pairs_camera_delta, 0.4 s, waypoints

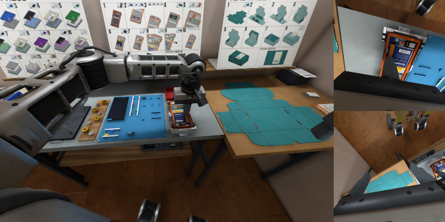R 317 44 183, 0 71 71, -97 -18 18, 110. L 83 8 509, 0 70 71, -100 6 -6, 0. Base. Head 15 45. Camera 407, 0 -71 -71

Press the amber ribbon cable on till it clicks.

R: position x=+1 y=-1 z=+1 rotation rx=-0.1 ry=+0.0 rz=+0.0 | L: position x=-6 y=-7 z=-1 rotation rx=-0.1 ry=-0.1 rz=+0.1 grip=+23 | base forward=+0 left=+0 turn_left=+0.0
